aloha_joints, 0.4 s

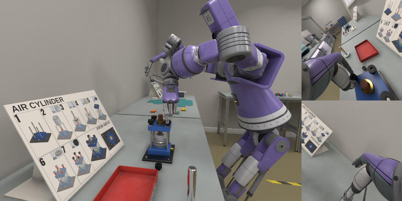R joints 124 37 -70 114 -110 101 -108, 496 -81 338, 0 0 -100, 100 0 0, 96, tips 15 -12 123, 21 106 124, 4 106 125, -13 107 122. L joints 135 55 -119 114 74 -104 144, 455 325 163, 0 0 -100, -2 -100 0, 13, tips 14 -27 124, 15 -66 126, 6 -45 63, -10 -43 56. Torso joints 437. Base. Camera 504 1025 350, 2 -99 -16, -100 -2 0
[2.360, 0.958, -2.081, 1.989, 1.296, -1.820, 2.521, 0.14, 0.014, -0.027, 0.124, 0.015, -0.066, 0.126, 0.006, -0.045, 0.063, -0.010, -0.043, 0.056, 2.159, 0.643, -1.224, 1.995, -1.922, 1.755, -1.892, 1.00, 0.015, -0.012, 0.123, 0.021, 0.106, 0.124, 0.004, 0.106, 0.125, -0.013, 0.107, 0.122, 0.437, 0.000, 0.000, 0.000]

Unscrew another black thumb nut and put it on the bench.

[2.477, 1.281, -2.155, 2.256, 0.935, -1.428, 1.701, 0.18, 0.015, -0.025, 0.124, 0.015, -0.070, 0.126, 0.006, -0.044, 0.071, -0.010, -0.040, 0.064, 2.165, 0.641, -1.221, 1.994, -1.919, 1.758, -1.892, 1.00, 0.015, -0.012, 0.123, 0.021, 0.106, 0.124, 0.004, 0.106, 0.125, -0.013, 0.107, 0.122, 0.435, 0.000, 0.000, 0.000]
